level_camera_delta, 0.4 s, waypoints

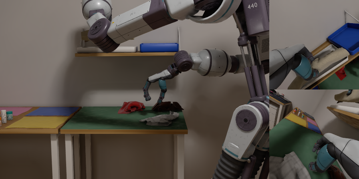R 95 337 2007, -15 98 9, -87 -18 45, 45, tips 21 25 154, 30 90 155, 6 90 154. L -155 -10 2153, 0 100 0, -15 0 -99, 11, tips 23 -36 154, 30 -71 155, 5 -65 157. Base. Camera 1202, 0 14 99, 100 1 0

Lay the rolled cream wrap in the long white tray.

R500500500500500500499t500500500i500500500m500500499 L501506543501500501489t501479494i499511496m502511495 B500500500
